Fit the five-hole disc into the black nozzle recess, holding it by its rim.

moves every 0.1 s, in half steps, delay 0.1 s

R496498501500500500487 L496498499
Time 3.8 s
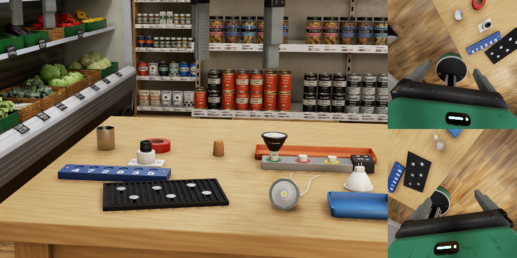C513 R511523448499600500568501427110e484481360 L424517542500600500568500427110e341475585

R492502506499504502500
R487510517499510504478
R479522531496514507500 L498498501
R470534546495518509487
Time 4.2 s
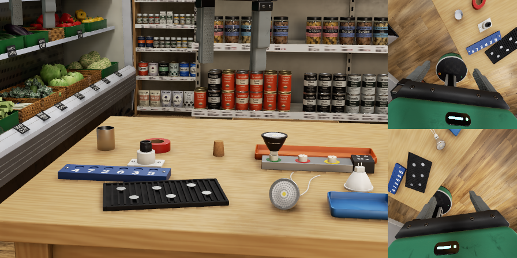C513 R509525450497600499564502423085e485481361 L424517542500600500568500427110e342475585

R463546558495520509500
R456556566495520511488
R455564570495520511500e522504569
R455568570497520510487e519506570
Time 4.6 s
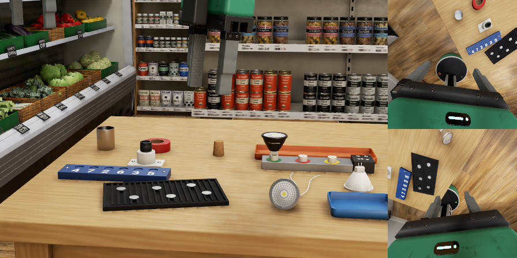C513 R502536463489599496553502415060e489482372 L424517542500600500568500427110e342475585

R458570567497520510500
R459574563495520509487
R462578560495520509500
R463582556497520510500
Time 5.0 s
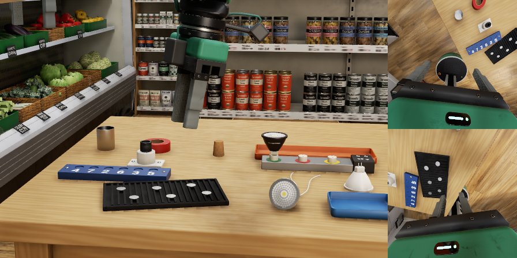C513 R493552477481598494539502408034e492484386 L424517542500600500568500427110e342475585

R468584545497518510500e508532560
R475584535497520510500
R483574522497520510500
R488558511497520512500
